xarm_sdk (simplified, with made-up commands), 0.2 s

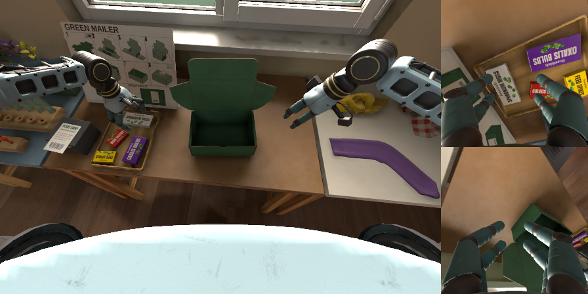R 452 -227 970, 12 29 -95, -57 80 18, 30, tips 19 -23 131, 19 23 131, -19 23 131, -19 -22 131. L 526 328 875, 4 -3 -100, -87 50 -5, 68, tips 19 42 131, 19 -42 131, -19 -42 131, -19 42 131. Base. Head 0 62. Camera 118 0 1412, 47 0 -88, 0 -100 0
right.set_servo_cartesian([452.4, -227.4, 970.1, 169.6, 14.9, -147.5])
right.set_gripper_position(230)
right.move_thumb(18.9, -23.2, 130.7)
right.move_index(18.6, 23.2, 130.7)
right.move_middle(-18.6, 22.7, 130.6)
right.move_ring(-18.6, -22.5, 130.8)
left.set_servo_cartesian([525.9, 327.6, 874.6, -177.1, -0.2, -120.0])
left.set_gripper_position(516)
left.move_thumb(18.7, 42.1, 131.0)
left.move_index(18.6, -41.9, 130.6)
left.move_middle(-18.6, -41.7, 130.8)
left.move_ring(-18.6, 42.0, 130.8)
base.move(0.0, 0.0, 0.0)
head.move(0.1, 62.0)

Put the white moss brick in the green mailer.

right.set_servo_cartesian([452.6, -227.1, 969.9, 169.5, 14.8, -147.5])
right.set_gripper_position(227)
right.move_index(18.6, 23.1, 130.5)
right.move_middle(-18.6, 22.1, 130.2)
right.move_ring(-18.6, -21.8, 130.7)
left.set_servo_cartesian([550.9, 338.8, 861.9, -178.7, -0.4, -107.5])
left.set_gripper_position(520)
left.move_thumb(19.0, 42.4, 131.0)
left.move_index(18.6, -42.3, 130.6)
left.move_middle(-18.6, -42.1, 130.8)
left.move_ring(-18.6, 42.4, 130.8)
base.move(0.0, -0.1, 0.0)
head.move(0.0, 61.9)
